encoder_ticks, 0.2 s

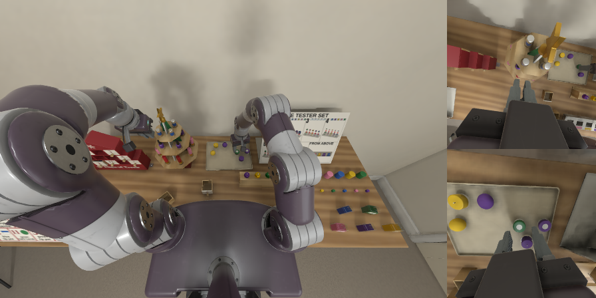R joints -13 42 24 83 0 31 -1, 485 -88 60, 0 0 -100, 26 -97 0, 43. L joints 23 -9 11 121 12 40 -30, 377 289 332, 33 0 -94, 0 -100 0, 10. Torso joints 724. Base. Head 0 57. Camera 12 1 787, 54 0 -84, 0 -100 0
1895,2528,2320,2991,2043,2399,2036,43,2305,1945,2174,3425,2182,2498,1705,10,724,0,0,2048,2047,2696

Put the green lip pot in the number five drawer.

1896,2529,2319,2989,2043,2401,2035,43,2305,1945,2174,3425,2182,2498,1705,10,724,0,0,2048,2047,2696
